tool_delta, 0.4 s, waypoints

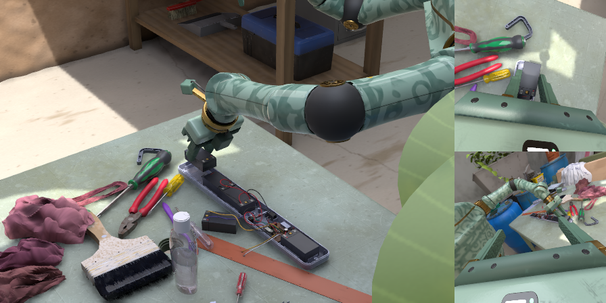R 75 583 1607, -2 16 -99, -97 22 6, 110. L -77 810 1312, -32 85 43, 80 -1 60, 34. Camera 870, -1 53 85, 100 3 0

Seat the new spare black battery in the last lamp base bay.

R500500500 L488494519500496500490
